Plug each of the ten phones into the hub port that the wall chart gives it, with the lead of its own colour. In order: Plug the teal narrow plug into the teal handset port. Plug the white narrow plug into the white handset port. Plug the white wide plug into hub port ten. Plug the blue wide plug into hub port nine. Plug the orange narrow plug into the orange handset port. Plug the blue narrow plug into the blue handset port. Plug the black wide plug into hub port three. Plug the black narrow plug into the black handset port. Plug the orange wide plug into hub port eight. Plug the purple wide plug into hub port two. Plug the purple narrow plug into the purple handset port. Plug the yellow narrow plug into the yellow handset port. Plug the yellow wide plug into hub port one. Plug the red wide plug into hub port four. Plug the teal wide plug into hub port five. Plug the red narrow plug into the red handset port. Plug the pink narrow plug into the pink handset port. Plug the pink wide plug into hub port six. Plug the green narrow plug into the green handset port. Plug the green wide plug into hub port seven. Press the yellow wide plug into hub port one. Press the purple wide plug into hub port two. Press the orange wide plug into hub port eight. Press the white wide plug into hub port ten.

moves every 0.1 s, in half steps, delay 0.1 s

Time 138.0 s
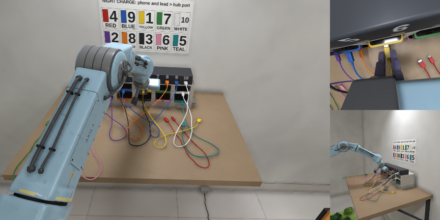C535 R481629471499585553600502499011e467556370

R501500516
hold
hold
R501500506
R502500501503500500510
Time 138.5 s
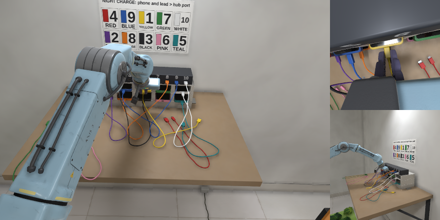C535 R481629472499585552600502499011e466557371

R500500500503500500508
hold
hold
R501498498
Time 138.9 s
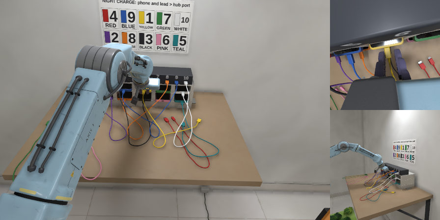C535 R481629472499585553600501499019e466556371

R499486492
R496470482500500500504
R497442478
R506422479
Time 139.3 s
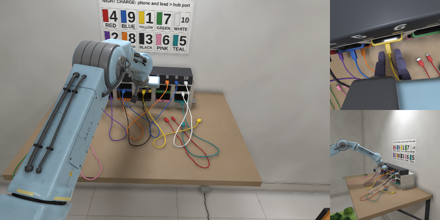C535 R480624470499585553600501499022e466553369

R532434474493506500500
R560458465487512500500
R579478457483516502500
R591486451480518503500
